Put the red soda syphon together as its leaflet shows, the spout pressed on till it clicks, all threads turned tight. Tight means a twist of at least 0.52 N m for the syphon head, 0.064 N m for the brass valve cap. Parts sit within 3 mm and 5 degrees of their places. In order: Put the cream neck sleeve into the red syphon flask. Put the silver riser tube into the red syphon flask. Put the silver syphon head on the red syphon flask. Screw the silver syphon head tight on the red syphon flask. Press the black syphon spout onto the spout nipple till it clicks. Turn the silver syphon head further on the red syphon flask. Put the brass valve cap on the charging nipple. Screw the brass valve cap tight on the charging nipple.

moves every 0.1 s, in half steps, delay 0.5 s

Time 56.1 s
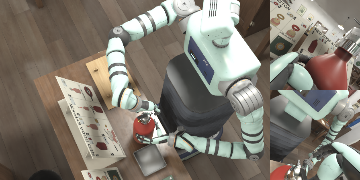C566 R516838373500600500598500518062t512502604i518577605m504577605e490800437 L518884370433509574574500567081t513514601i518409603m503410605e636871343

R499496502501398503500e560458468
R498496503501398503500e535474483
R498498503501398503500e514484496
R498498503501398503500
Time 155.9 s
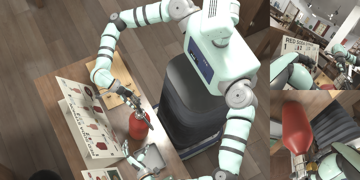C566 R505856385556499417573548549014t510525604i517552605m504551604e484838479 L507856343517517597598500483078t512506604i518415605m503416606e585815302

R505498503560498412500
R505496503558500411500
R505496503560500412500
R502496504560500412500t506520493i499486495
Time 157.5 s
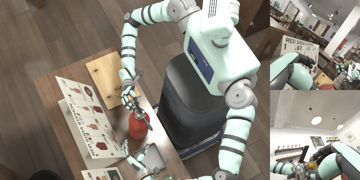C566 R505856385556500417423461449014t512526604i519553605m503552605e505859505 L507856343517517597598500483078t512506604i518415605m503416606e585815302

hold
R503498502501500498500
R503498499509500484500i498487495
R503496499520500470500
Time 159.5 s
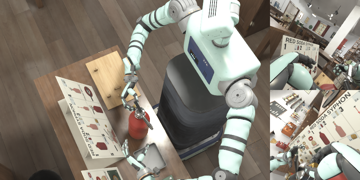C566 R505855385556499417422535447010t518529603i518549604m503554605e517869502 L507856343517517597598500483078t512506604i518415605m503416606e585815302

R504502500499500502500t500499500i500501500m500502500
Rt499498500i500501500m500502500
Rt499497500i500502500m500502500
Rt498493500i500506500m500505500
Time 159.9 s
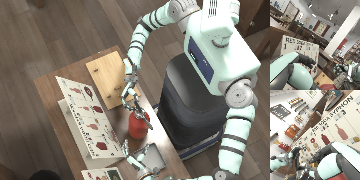C566 R505855385556500417420526446010t518529603i518549604m503554605e517869503 L507856343517517597598500483078t512506604i518415605m503416606e585815302

R502500501t495485500i500514500m500510500
Rt495487501i499516500m500509500
Ri499509501
hold
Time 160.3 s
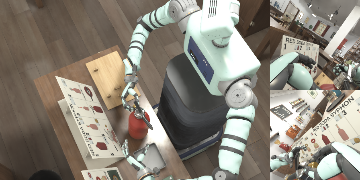C566 R505855385556500417420526446015t519527604i519552604m503556605e517870503 L507856343517517597598500483078t512506604i518415605m503416606e585815302

Rt499499500
Rt499500500i500499500
hold
hold
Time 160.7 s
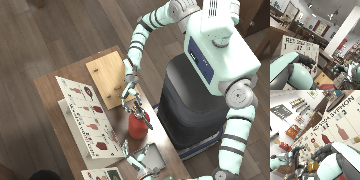C566 R505856385556500417420526446041t514513604i518568605m503566605e517869503 L507856343517517597598500483078t512506604i518415605m503416606e585815302

R486496524t500499500m500501500 L498494483
R472498549t500498500i500502500m500503500 L495490465
R474498566 L494488462
R481498577t500498500i500502500 L495490465
R494496587t500496500i500504500m500503500 L499492478
R504496585e502428584
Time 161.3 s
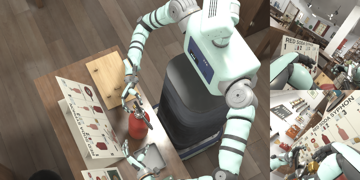C566 R504856387556500417420525446042t513512604i518567605m503567605e516868506 L507856341517517597598500483078t512506604i518415605m503416606e585815303

R507498552e504456549
R504496516e499486513
L500498500
hold
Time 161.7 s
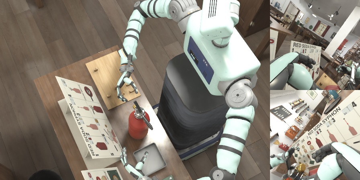C566 R499856404556500417420526446048t513509604i518570605m503570605e513854524 L505855334517517597598500483078t512506604i518415605m503416606e583815303

R503498499
hold
hold
hold
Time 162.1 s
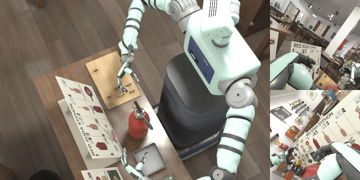C566 R500856411556500417420526446052t513507604i518572605m503571605e513848530 L505854334517517597598500483078t512506604i518415605m503416606e583815303

hold
hold
hold
hold
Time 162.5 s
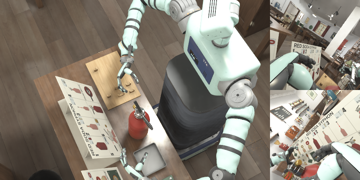C566 R500856410556500417420525446052t513507604i518572605m503571605e514849530 L505854334517517597598500483078t512506604i518415605m503416606e583815303

hold
hold
hold
hold
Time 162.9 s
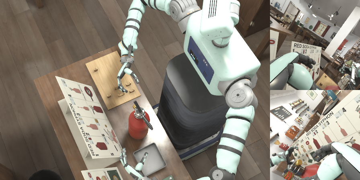C566 R500856410556500417420525446052t513507604i518572605m503571605e513849530 L505854334517517597598500483078t512506604i518415605m503416606e583815303

hold
hold
hold
hold
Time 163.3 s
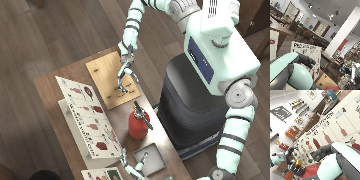C566 R500856410556500417420525446052t513507604i518572605m503571605e513849530 L505854334517517597598500483078t512506604i518415605m503416606e583815303

done
